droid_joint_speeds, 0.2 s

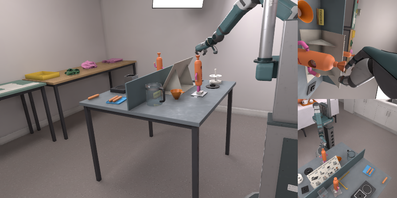R joints -57 47 86 -16 -62, 489 617 330, 77 20 -61, -21 98 7, 14, tips 15 28 125, 14 70 126, 6 44 75. Torso joints 785. Base. Camera -1156 148 536, 82 48 -31, 48 -87 -7

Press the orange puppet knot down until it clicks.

[0.00, 0.00, 0.00, 0.00, 0.00, 1.00, 0.000, 0.000, 0.000, 0.001, -0.009, -0.004, 0.000, 0.000, 0.000, 0.000, 0.000, 0.000, 0.00]
